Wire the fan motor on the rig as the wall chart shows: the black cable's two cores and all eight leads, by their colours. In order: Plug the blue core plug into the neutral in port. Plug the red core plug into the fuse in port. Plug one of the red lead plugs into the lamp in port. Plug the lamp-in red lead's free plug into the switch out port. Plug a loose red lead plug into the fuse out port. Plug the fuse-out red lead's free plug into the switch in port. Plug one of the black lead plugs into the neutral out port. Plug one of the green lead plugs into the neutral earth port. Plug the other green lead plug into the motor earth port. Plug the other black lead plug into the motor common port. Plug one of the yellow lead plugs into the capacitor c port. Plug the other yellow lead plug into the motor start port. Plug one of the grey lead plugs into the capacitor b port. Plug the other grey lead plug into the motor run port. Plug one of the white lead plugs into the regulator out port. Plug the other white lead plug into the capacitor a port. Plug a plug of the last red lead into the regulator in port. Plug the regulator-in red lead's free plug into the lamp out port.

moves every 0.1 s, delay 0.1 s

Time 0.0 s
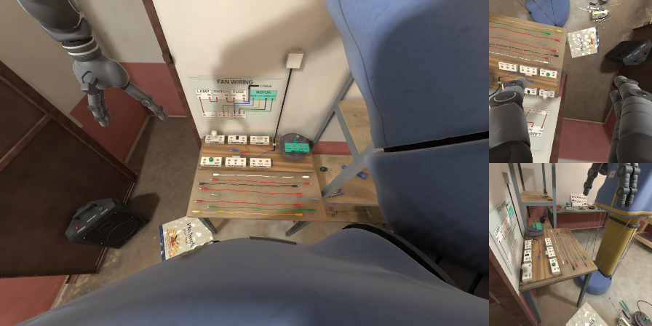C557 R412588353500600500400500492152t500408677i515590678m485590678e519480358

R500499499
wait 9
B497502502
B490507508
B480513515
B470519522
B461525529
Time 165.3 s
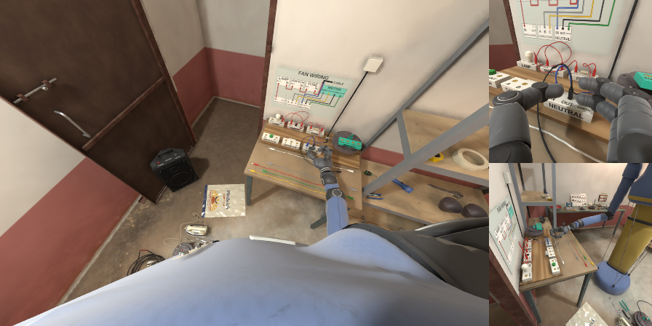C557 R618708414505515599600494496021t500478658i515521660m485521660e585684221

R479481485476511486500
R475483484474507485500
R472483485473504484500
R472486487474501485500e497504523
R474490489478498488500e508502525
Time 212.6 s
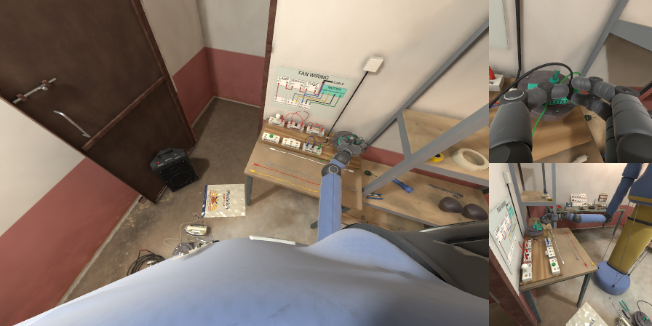C557 R672691412570520569572481433003t500486659i515511660m485513661e576688248

R515507518520502504500
R515506518511500502500
R514503514505500501500
R509501508
R503499503
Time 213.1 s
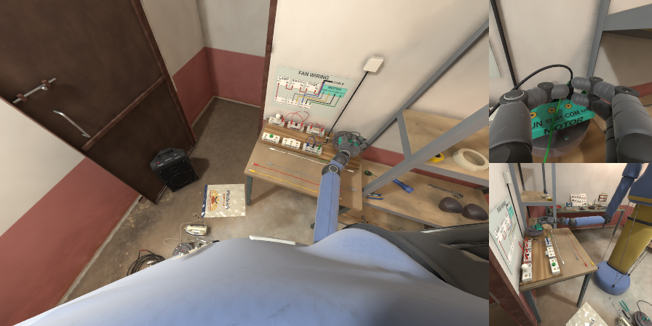C557 R679694420570509571571498429003t500486659i515511660m485513661e576687257

hold
hold
hold
hold
hold
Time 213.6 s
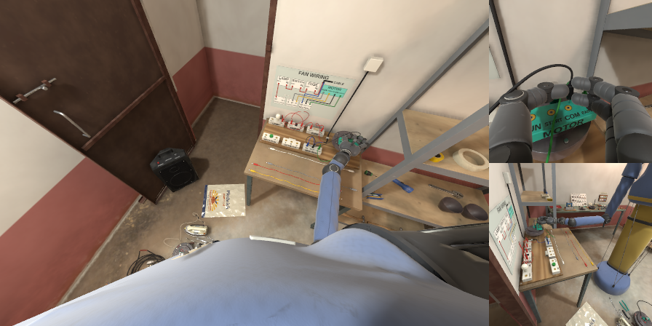C557 R680694420570509571571498430003t500486659i515511660m485513661e576687257

hold
hold
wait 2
R497501498
R495504497
R497505498
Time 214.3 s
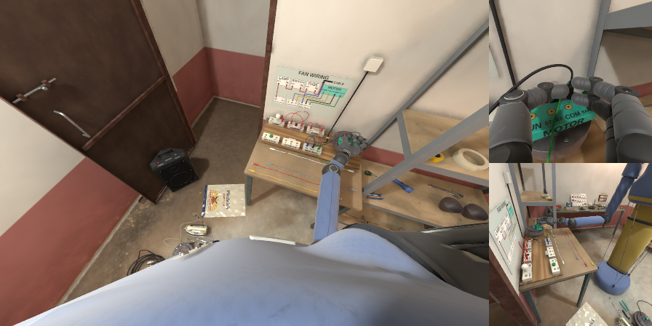C557 R679695420570509571571498430003t500486659i515511660m485513661e575687257

R501504500e506498502
R501503501
R500502500
hold
hold
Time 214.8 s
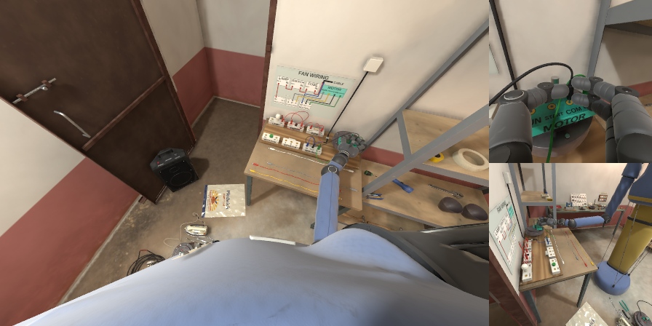C557 R679698420570509571571498430003t500486659i515511660m485513661e576687257

R499499499
hold
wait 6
R499502499
R499504499
R499504499
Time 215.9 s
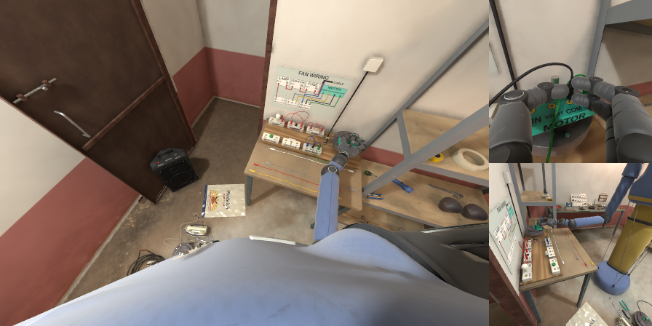C557 R679699420570509571571498430003t500486659i515511660m485513661e576687257

hold
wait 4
Rt500508496i500494497
Rt500504497i500497498m500496497
Rt500498499i500503499m500501499
Rt500494500i500507500m500505500
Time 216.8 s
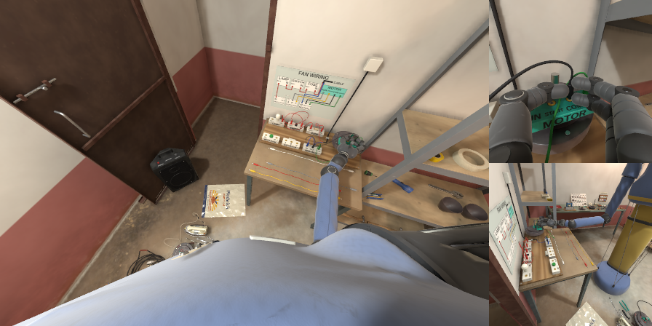C557 R679700420570509571571498430003t500486659i515511660m485513661e576687257

Rt500494500i500508500m500506500
Rt500494501i500507501
Ri500504500
Rt500497501i500501500
R500497499
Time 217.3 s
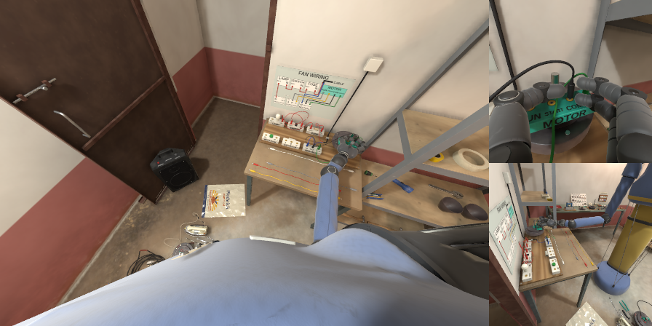C557 R679700420570509571571498430018t500479659i515520660m485519660e576687257

R502492501i500499500
R504487503t500499500
R503488503
Rt500501500
Rt500502500
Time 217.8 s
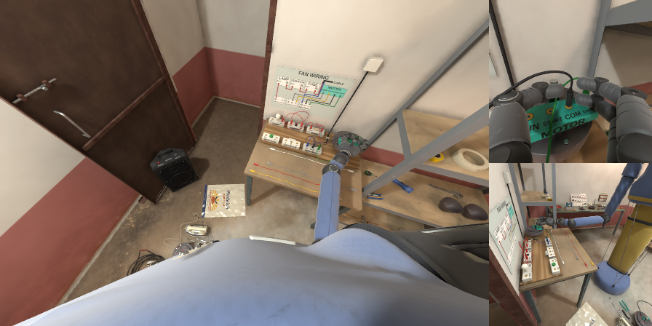C557 R681697421570509571571498430018t500478659i515519660m485519660e577687258

hold
hold
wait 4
Rt500502500i500497500m500497500
Rt500505500i500495500m500495500
Ri500495500m500495500
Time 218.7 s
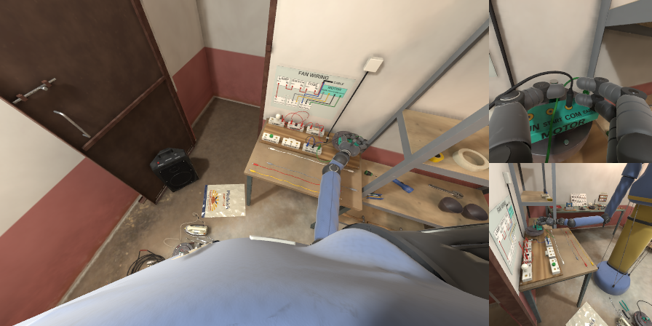C557 R681697421570509571571498430014t500481659i515517660m485518660e577687258

Rt500504500i500495500m500495500
Rt500499500i500495500m500499500
Ri500495500
Ri500495499m500500499
Ri500494499
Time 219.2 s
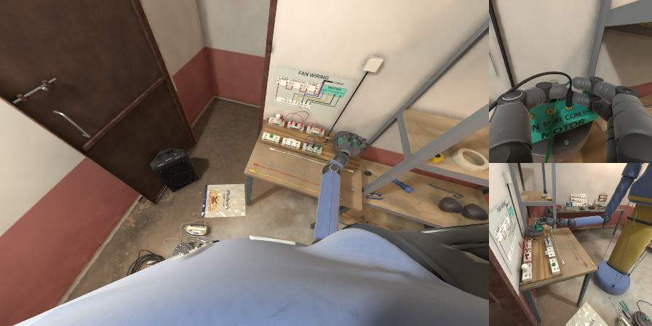C557 R681697421570509571571498430007t500483659i515510660m485514661e577686258

Ri500495500
Ri500495500
Rt500503499i500499499m500498499
Rt500509496i500495496m500494497
Rt500511494i500493495m500492496
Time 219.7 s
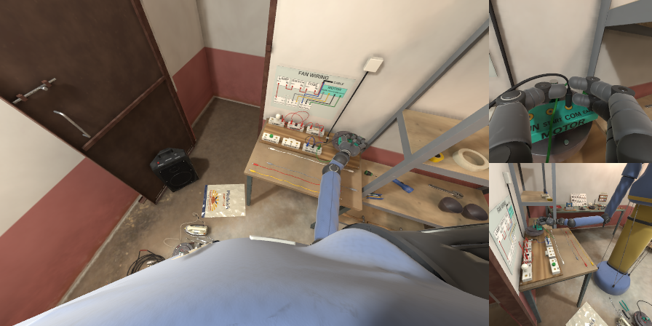C557 R681697421570509571571498430005t500483659i515507661m485514660e577687258

R499499499t500509495m500493497
R499500499t500508496
R499503499
R499507499t500510495i500493496m500491496
R499510499t500512493i500491495m500490495
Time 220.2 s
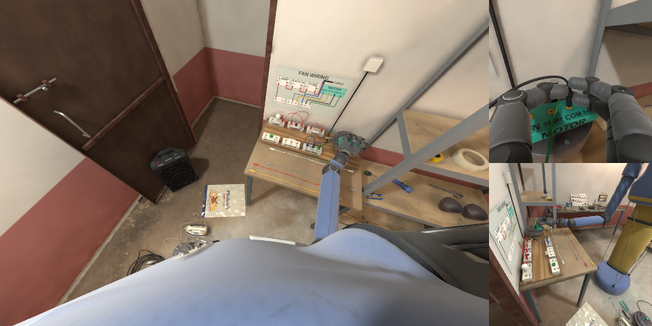C557 R681697422570509571571498430001t500485658i515505659m485513659e577686259

R499512499t500513492i500490494m500488494
R499509499t500515491i500488493m500486493
Rt500516490i500487492m500485492
R499505499t500517490i500486492m500484492
R499500499
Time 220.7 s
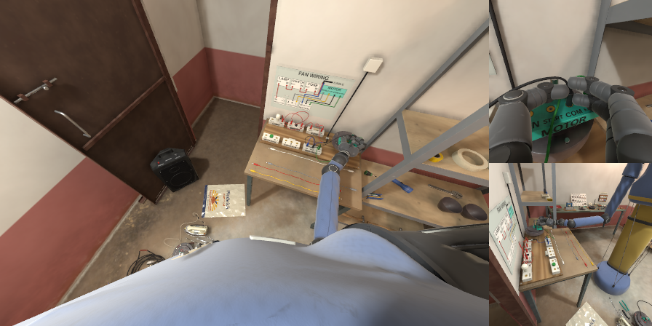C557 R681698422570509571571498429000t500486657i515504659m485513659e578686260

R499499499
R499499499
hold
hold
hold
hold
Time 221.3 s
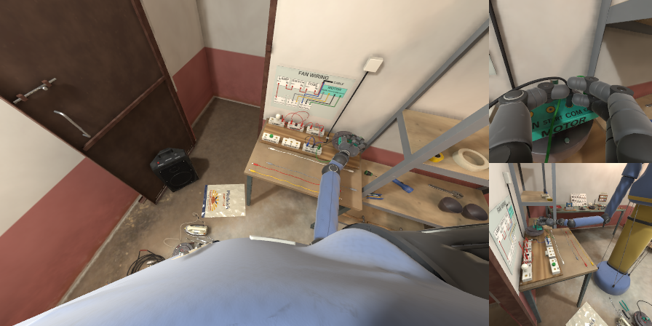C557 R681698422570509571571498430000t500487658i515504659m485513660e577687259

Rt500516490i500488492m500485492
Rt500508494i500497496m500492495
Rt500497500i500510500m500503499
Rt500491502i500516501m500508501
Rt500491502i500516501m500508501
Rt500492501m500506501
Rt500495500i500504500m500502500
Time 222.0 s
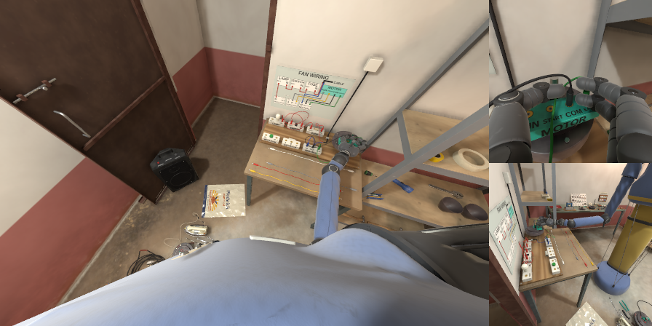C557 R681698422570509571571498430021t500478659i515521660m485521660e576687259

Rt500496500i500499500
R497497497i500499500
R494496494t500499501i500499500
R489494489t500500501
R483491482t500501500e494503482
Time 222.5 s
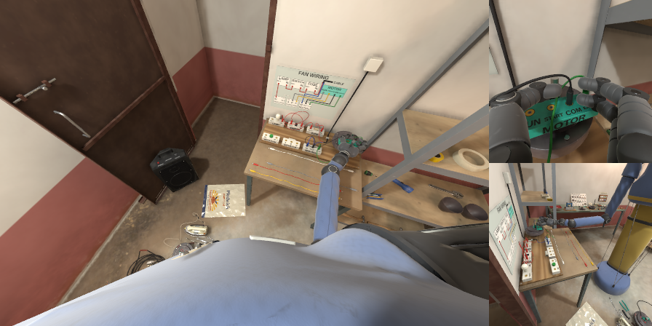C557 R678697419570509571571498430024t500474659i515521660m485521660e575687256

R478487479t500503500
R476481480
R476479484495498495500
R476482487483495483500
R477487488473492473500
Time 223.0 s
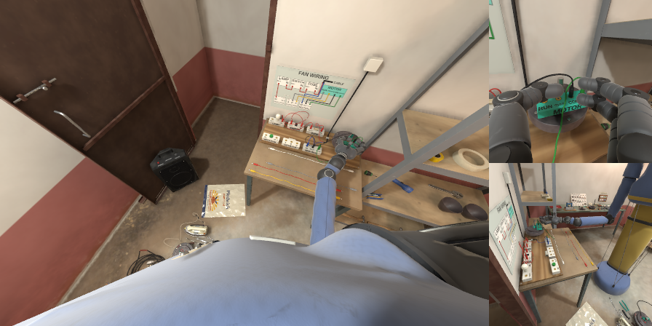C557 R667689411569510572572483433021t500477659i515521660m485521660e573688244

R476489489469490469500
R474490490468489469500e540492474
R471492490468489469500e540490477
R468493490469488468500
R465493490470487468500
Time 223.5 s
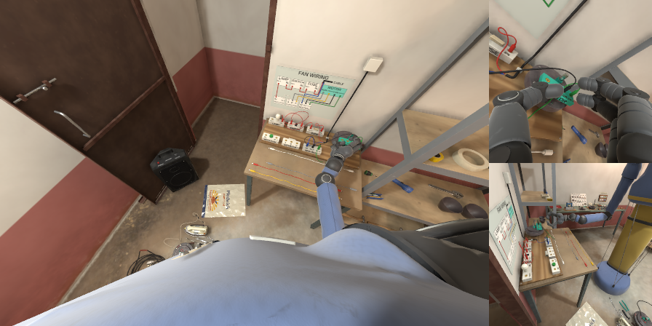C557 R652686406562517576552418476021t500477659i515521660m485521660e590684230

R463494490470486468500
R460496490470485468500
R458497490471484468500
R455498489472483469500e532488494
R453498489472482469500
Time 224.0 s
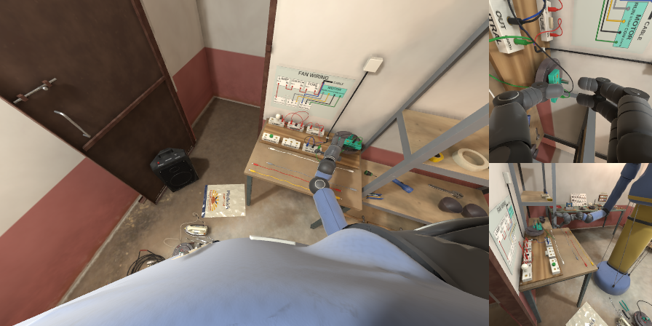C557 R630685402553526581496406533021t500477659i515521660m485521660e605679224

R450499490472480469500
R448501490473479469500
R445503489474478469500
R443504489475476470500
R441505490475474472500e516494516
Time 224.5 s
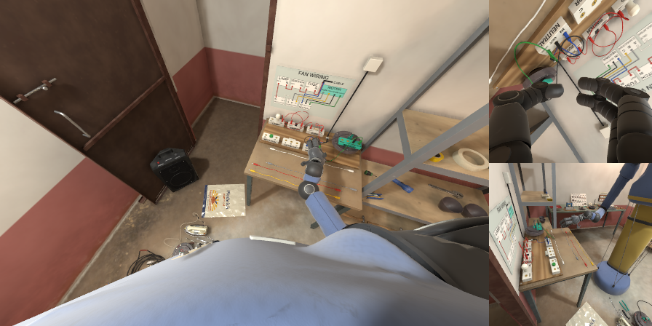C557 R602687396540540582434450557021t500477659i515521660m485521660e614675226

R441506491475474473500e513495521
R440508491476472474500e509497525
R439509492477471476500e507498528
R439511491478471478500
R440511492478470480500
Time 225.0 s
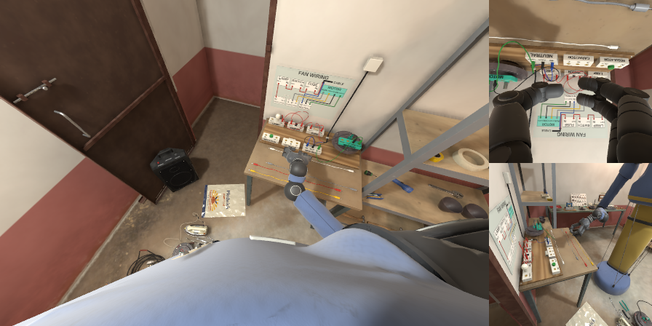C557 R571693392524560576403508523021t500477659i515521660m485521660e617675239

R440513493478468481500
R442514494478469484500e496501527
R448514495480471487500e464517501
R452512495482473490500e430533478
R457511495484476493500
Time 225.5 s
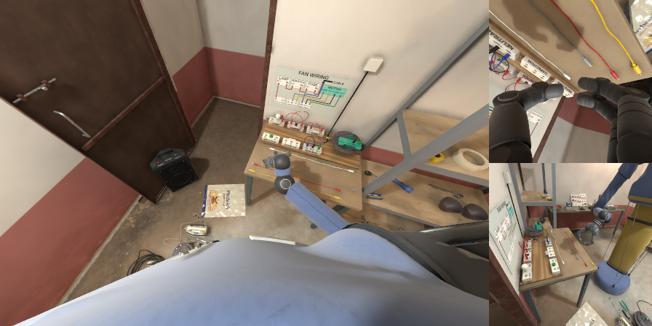C557 R543703388508581558413534465021t500477659i515521660m485521660e612676251

R464510496486480495500
R470511496487482496500
R473511498488483497500
R474514499487483497500e434511505
R474517499484480497500e438506516
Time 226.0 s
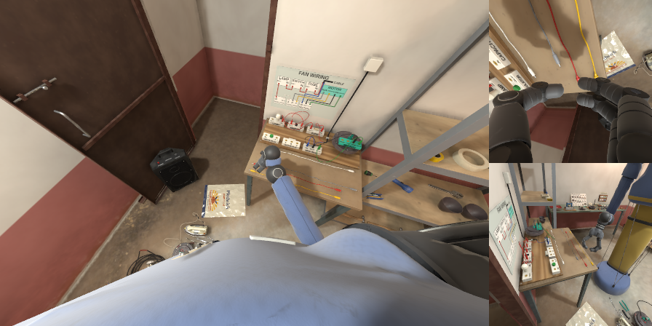C557 R529710387498593538434527430021t500477659i515521660m485521660e573688246

R473520499481478497500e439503524
R473522498481478498500
R478524499482481498500
R484524499485486499500
R492519499492493499500
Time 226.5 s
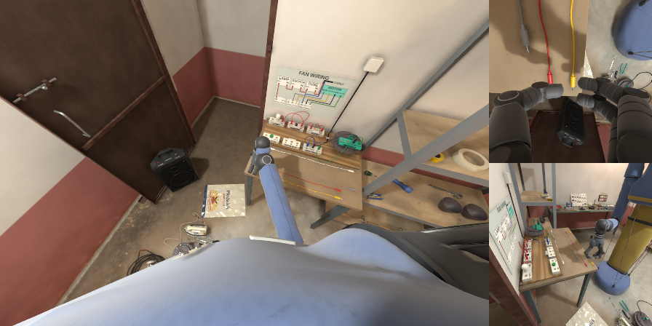C557 R517724386493600505463502407021t500477659i515521660m485521660e548688258

R497512499
R499506499
R499501499
hold
hold
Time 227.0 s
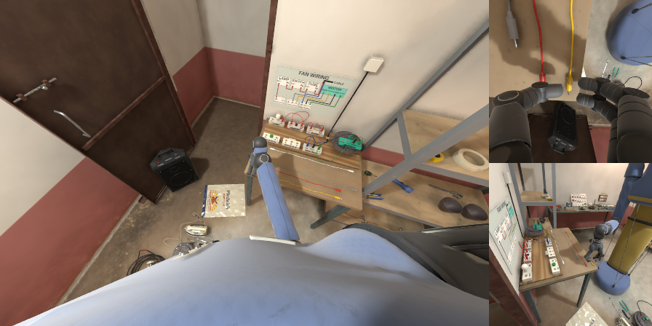C557 R516727386493600503465500406021t500477659i515521660m485521660e547688259

hold
R499505500500501500500t500501499i500499500m500499500
R499512500t500506497i500495498m500495498
R499514499500501500500t500502498i500498499m500498499
R500512499t500507497i500494498m500494498
R500510499t500500501i500499500m500499500
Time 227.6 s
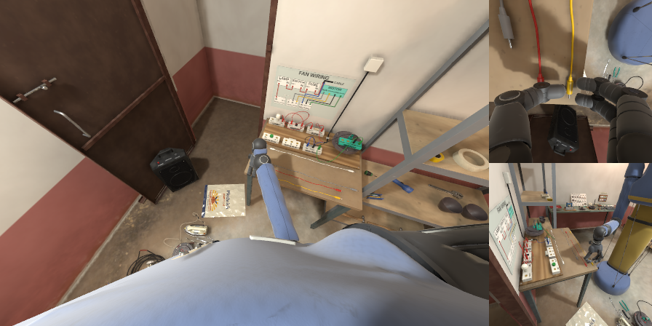C557 R516732386493600502464500407015t500481657i515518659m485518659e546688258

R499507499t500504499i500496499m500496499
R499503499t500496503i500503502m500503502
hold
Rt500496502
hold
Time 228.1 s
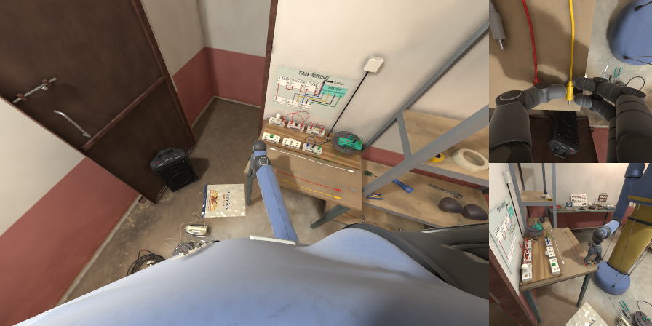C557 R516735386493600502464500407015t500480659i515518660m485518660e546688257

hold
Rt500506500i500495500m500495500
hold
Rt500506500i500495500m500495500
Rt500504500i500495500m500495500
Rt500503500i500495500m500495500
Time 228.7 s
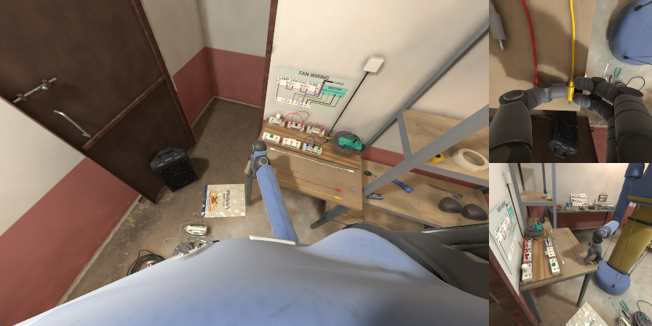C557 R516735386493600502464500407006t500486659i515514660m485514660e546688257

Rt500498500i500495500m500500499
Rt500501498i500499499m500498498
Rt500503497i500499498m500497498
R499498500m500498499
R499495500i500499499m500497499
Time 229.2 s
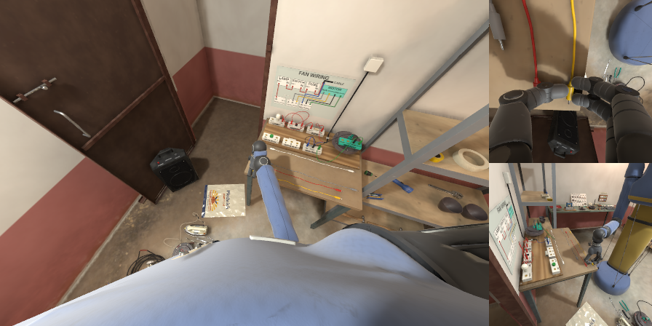C557 R516735386493600502464500407004t500486658i515511660m485513660e546688257

R499492499t500504499i500498499
R500490499t500504498i500497499m500496498
R500489499t500505498
R499486500
R499488499t500505497i500496498m500494498
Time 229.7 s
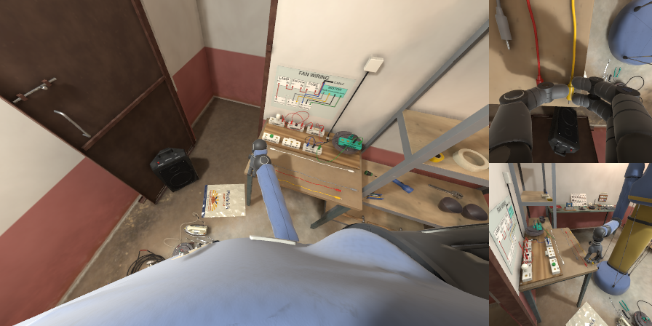C557 R516731386493600503464500407003t500486659i515511660m485513660e546688258

hold
Rt500506496i500495497m500493497
hold
Rt500507496i500494497
R500492500500502500500
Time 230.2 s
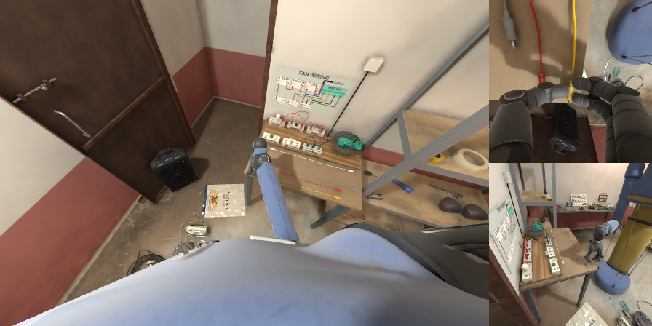C557 R516729386493600502464500407003t500486659i515511660m485513661e547688258

R502481501500505500500e506499507
R505476501501515500500
R507480501502530500500
R508484501502541501500
R509486502502545502500
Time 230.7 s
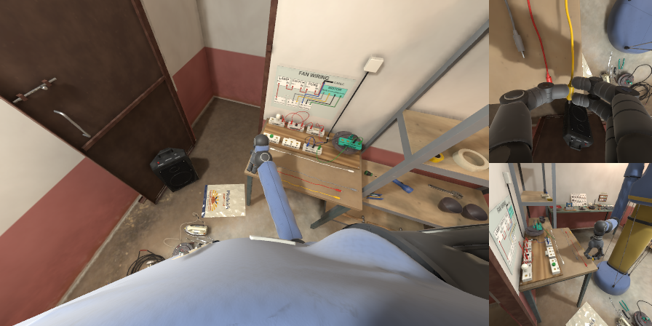C557 R519721387494600506437501423003t500486659i515511660m485513661e555688260

R510486503503546502500e533498510
R511487503503546502500e538496513
R514487504503545502500
R515488505504545503500
R516489505504545503500
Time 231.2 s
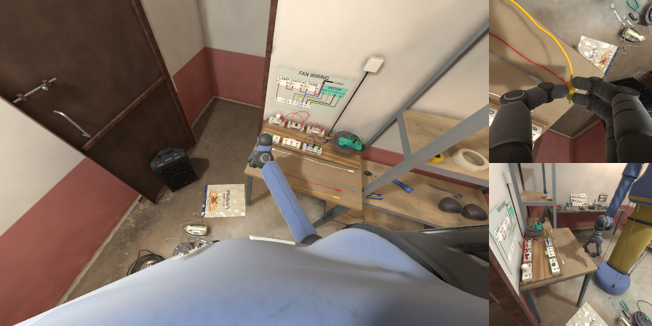C557 R525714389499599516400499495003t500486659i515511660m485513661e574686266

R517489505505545504500
R519488507506545504500e539488521
R520490507506545505500e539486523
R522490508507545506500
R523491508508544506500m500492496
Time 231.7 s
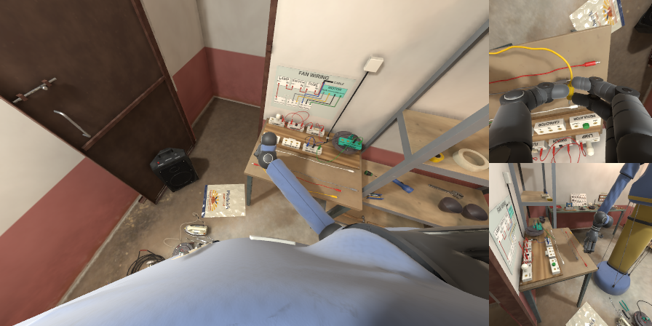C557 R535709393507597524429488569003t500486659i515511660m485513661e596679276

R524491509509544506500
R525492510510544507500e532481520
R527493511511543508500e529481518
R528494512513543509500
R529495512515542509500
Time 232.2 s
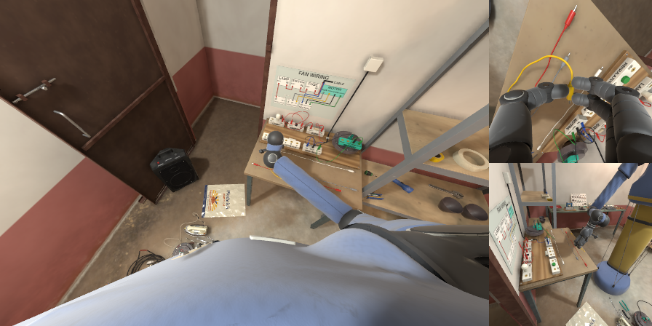C557 R549706398516593532501467594003t500486659i515511660m485513661e613668286

R530495513517541509500
R531497514519540510500e515492500
R531498515521539511500e505503485
R530499515524536512500e490518468
R531500517527534513500e472531452
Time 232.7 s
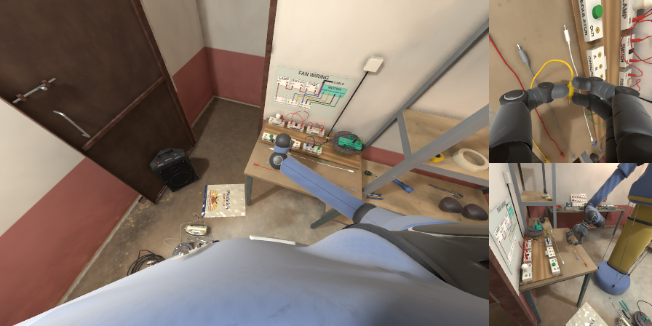C557 R566705407528584546568449553003t500486659i515511660m485513661e620666283

R528503515528529513500e458539438
R525504514527522511500e454537433
R521505512526517510500e458529438
R521505513528513510500e470519444
R522507516533510511500e484511448
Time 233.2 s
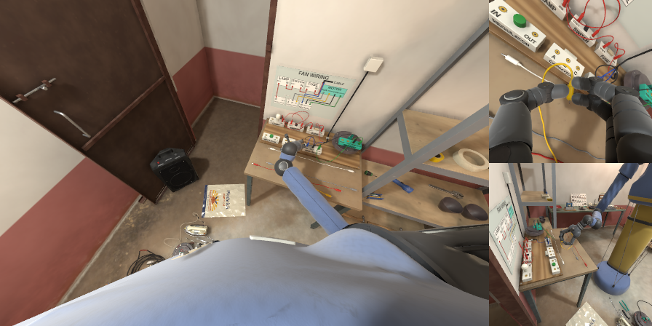C557 R581706416536565567590457494003t500486659i515511660m485513661e601681256

R522510517536506513500e497505455
R518510516536499513500e514497467
R515510515535494511500e536487486
R513511518530492509500e539484506
R513511524522492506500e523490518
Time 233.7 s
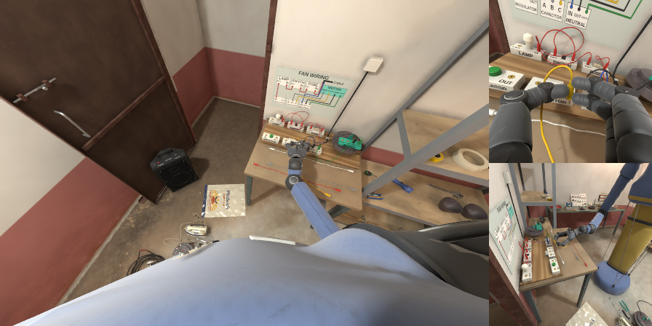C557 R592710427529523593596489473003t500486659i515511660m485513661e609678245

R509509524512494503500e507497520
R505505519505497501500e500499517
R501501511e499499512
R500500504e499500506
Re500500503
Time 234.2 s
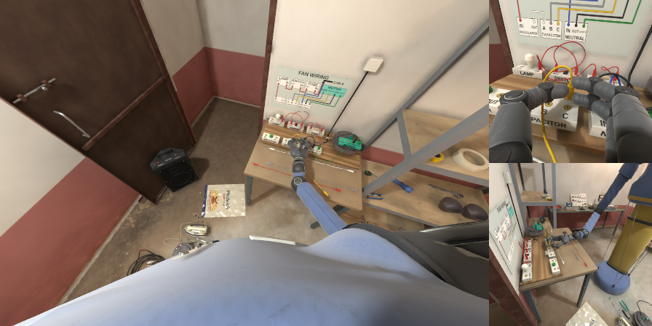C557 R595713436522509597598497478003t500486659i515511660m485513661e610678252

R500498499
hold
hold
hold
hold
R497501498
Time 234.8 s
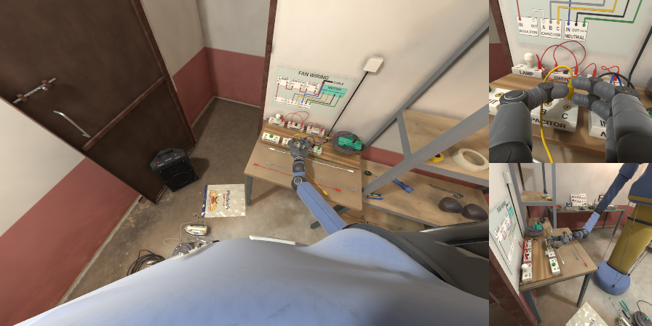C557 R595714436522509597598497478003t500486659i515511660m485513661e610677252

R496504497
R497505499
R499504502
R500504502
R500503500
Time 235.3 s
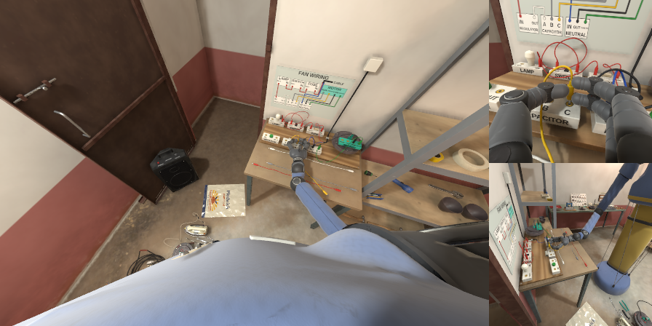C557 R594717437522509597598497478003t500486659i515511660m485513661e608678253

R499501498
hold
hold
hold
hold
hold
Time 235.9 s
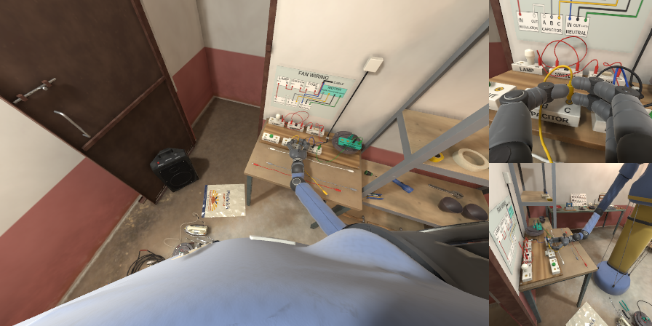C557 R594717437522509597598497478003t500486659i515511660m485513661e608678253

hold
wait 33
R499502499
R499504499
R499504499
hold
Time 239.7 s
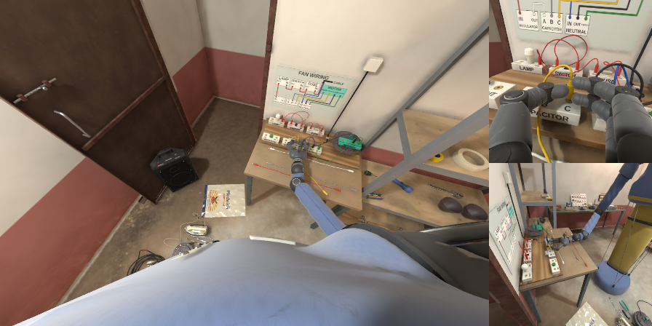C557 R594719437522509597598497478003t500486659i515511661m485513661e607679253

hold
hold
Ri500495497m500494497
Rt500501498i500500498m500498498
Rt500496499i500506499m500504499
Rt500494500i500507500m500506499
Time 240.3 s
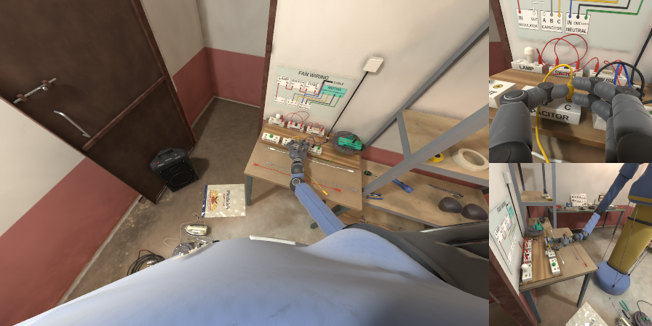C557 R594719437522509597598497478004t500486658i515512660m485513660e607679253

Rt500494501i500508501m500506500
R500498499i500506501m500503500
Ri500502500
hold
R500495501i500499500
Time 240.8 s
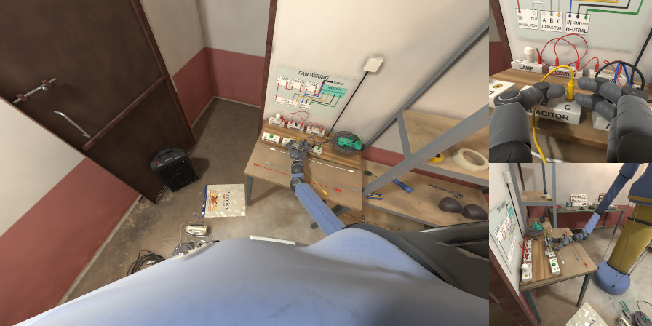C557 R594719437522509597598497478017t500480659i515520660m485519660e607679253

R501489504
R501487505
hold
hold
hold
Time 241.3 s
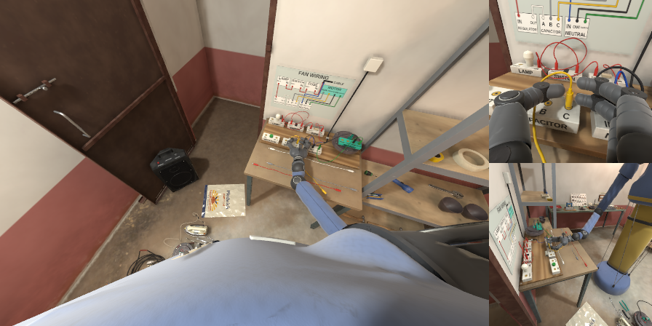C557 R595716438522509597598497478017t500480659i515519660m485519660e608678254

hold
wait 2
R499499499
R499501499
Re501499504
hold
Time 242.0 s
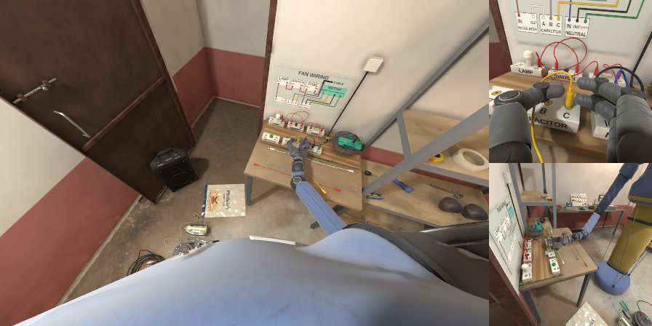C557 R595717438522509597598497478017t500480659i515519660m485519660e608678254

hold
hold
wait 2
Rt500505500i500495500m500495500
hold
Rt500505500i500495500m500495500
